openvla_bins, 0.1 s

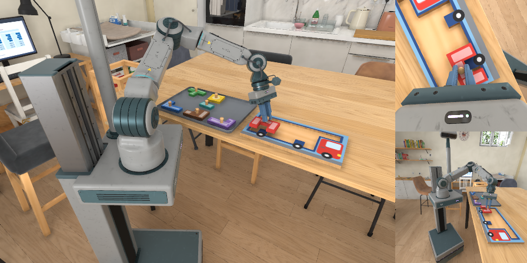R 285 -56 959, 26 94 23, -82 33 -47, 15. Base. Camera 555, -2 -83 -56

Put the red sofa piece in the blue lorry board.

128 129 129 128 128 128 19 128 128 128
